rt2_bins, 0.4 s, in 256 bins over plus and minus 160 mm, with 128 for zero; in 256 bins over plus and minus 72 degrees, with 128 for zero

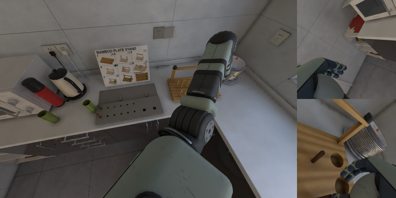R 84 -749 905, 0 0 -100, -3 -100 0, 33, tips 12 16 104, 20 62 105, 5 62 105, -8 34 55. L 410 455 1155, 0 0 -100, -82 -58 -1, 81, tips 13 10 103, 18 -89 104, 3 -89 105, -11 -90 102. Base. Head -48 56. Camera 99 -54 1501, 37 -41 -83, -74 -67 0

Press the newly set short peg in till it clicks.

0 128 129 115 128 128 128 152 129 129 128 128 128 128 128 128 128 128 128 128 128 129 128 128 128 128 0 128 128 128 128 128 128 128 128 128 128 128 128 128 128 128 128 128
